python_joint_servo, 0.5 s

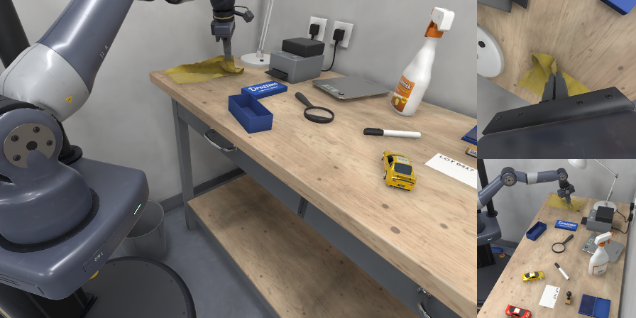R joints -78 61 28 0 78 72, 201 679 981, 5 23 -97, 12 -97 -22, 2. Torso joints 460. Camera 466 -232 1224, -18 79 -59, 97 25 4
arm.servo_j([-1.366, 1.059, 0.481, -0.001, 1.365, 1.253])
arm.gripper.move(0.002)
torso.move(0.460)

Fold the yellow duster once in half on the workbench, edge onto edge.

arm.servo_j([-1.413, 1.093, 0.467, 0.000, 1.107, 1.034])
arm.gripper.move(0.000)
